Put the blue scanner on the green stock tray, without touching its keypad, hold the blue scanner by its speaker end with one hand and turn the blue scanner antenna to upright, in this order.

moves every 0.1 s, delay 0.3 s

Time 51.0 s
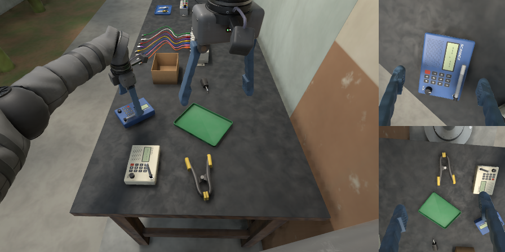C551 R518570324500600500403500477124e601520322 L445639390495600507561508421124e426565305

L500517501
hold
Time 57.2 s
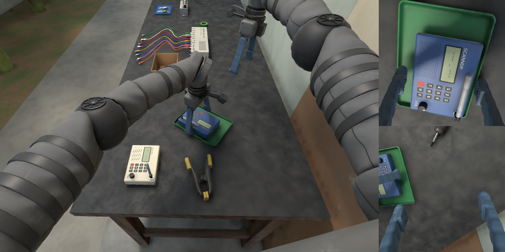C551 R554610414495600493557509582124e567547336 L513650377505600507443509419118e463571305

R468514453 L495471491494503484500
R465517449 L494484487492504479471
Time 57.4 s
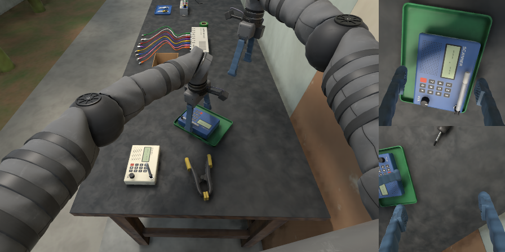C551 R552611411495600493557509582124e574547335 L513645377506600507442509419118e461569305

R464518448 L493494486491505475500
R464518448 L493497486491505473472
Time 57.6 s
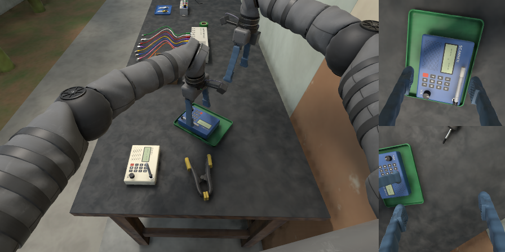C551 R547613404495600493557508582124e584549334 L513638376512599505442511419091e456566307

R464518448 L493496486492504473500
R466521450 L493497486492504474469
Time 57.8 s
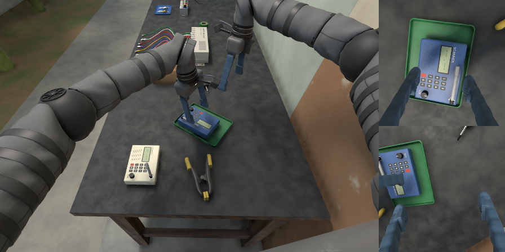C551 R541616395496600494557508582124e591551332 L511636374524597500441515420068e448567307

R471527457 L494501489494503479500
R477533467 L496505493496502485500
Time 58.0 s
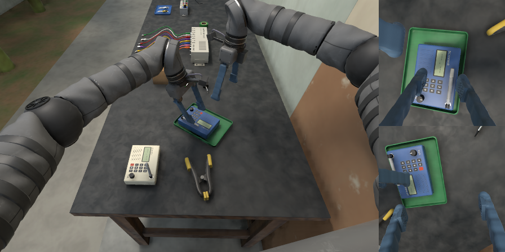C551 R535619386495600494557508582124e595553330 L510635371540592495442520421047e440571306

R486533479 L498506496498501492500
R492528489
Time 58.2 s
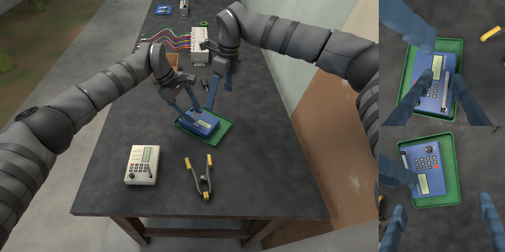C551 R529623377495600494557508582124e597556329 L509635369553584490444526422022e433576304

R497517496
R499509499500500500500
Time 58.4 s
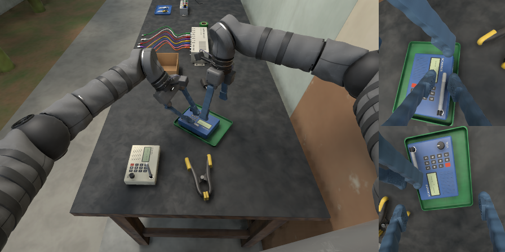C551 R525629372495600493557508582124e597560329 L509636368559579488445529422022e431580303

hold
hold
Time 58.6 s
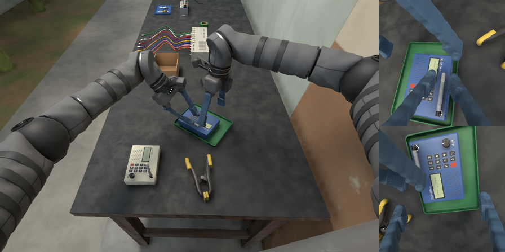C551 R524633370495600493557509582124e597563329 L508636367561578487445529422022e430581302

hold
R500509499
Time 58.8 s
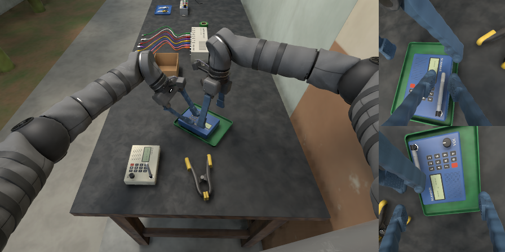C551 R524635370495600493557509582124e597564329 L508636367561578487445529422022e430581302

R500518499
R500528498
R500532498
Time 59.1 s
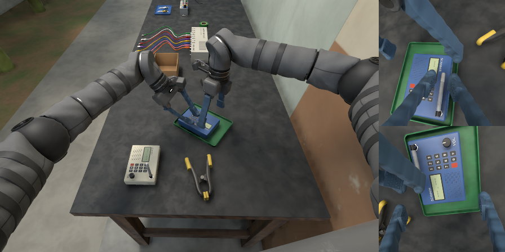C551 R524635370495600493557509582124e597564329 L508636367561578487445529422022e430581302

R500530498
R501526499
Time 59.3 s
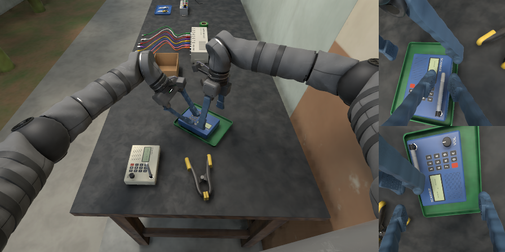C551 R524636370495600493557509582124e597565329 L508636367561578487445529422022e430581302

R500516499
hold
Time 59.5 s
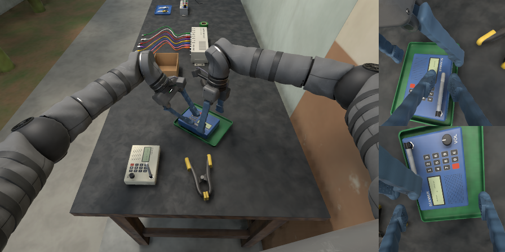C551 R524643369495600493557509582124e596568328 L508636367561578487445529422022e430581302

R500502500
R500500500500500500460
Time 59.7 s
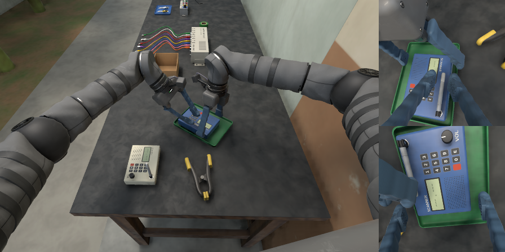C551 R524648369495600493557509582124e596571328 L508636367561578487445529422022e430581302

R501500501500500500460
R500500500500500500460
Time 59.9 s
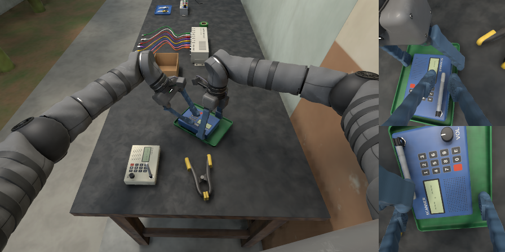C551 R524650369495600493557509582124e596572328 L508636367561578487445529422022e430581302

R500500500500500500460
R500500500500500500460
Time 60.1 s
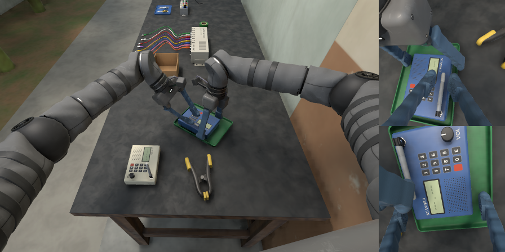C551 R524650369495600493557509582124e596572328 L508636367561578487445529422022e430581302

R500500500500500500490
R500500500500500500490 L500501500
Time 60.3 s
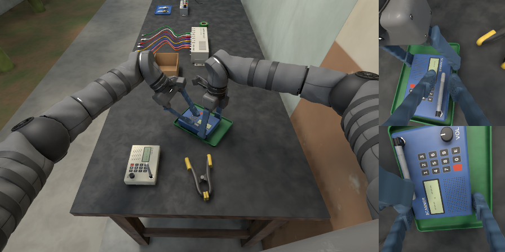C551 R524650369495600493557509582100e596572328 L508636367561578487445529422022e430581302

R500500500500500500490 L503506499
L506512498
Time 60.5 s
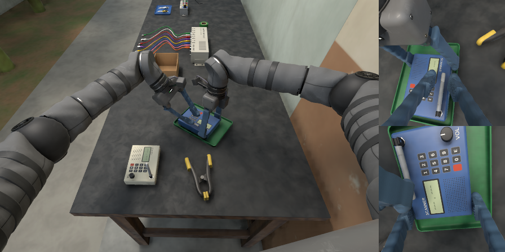C551 R524650369495600493557509582099e596572328 L508636367561578487445529422022e430581302

L508516498
L508517498
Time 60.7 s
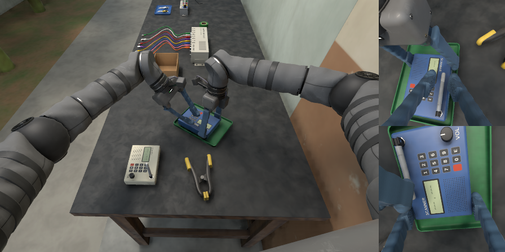C551 R524650369495600493557509582099e596572328 L508637367561578487445529422022e430581302

L506515498
L505511499
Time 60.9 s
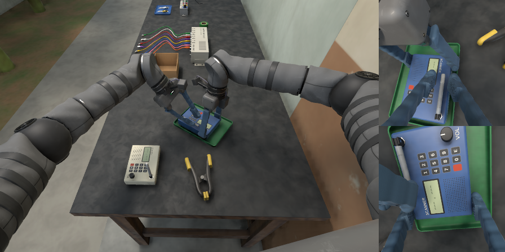C551 R524650369495600493557509582099e596572328 L510639367561578487445529422022e431582302

hold
L501503500
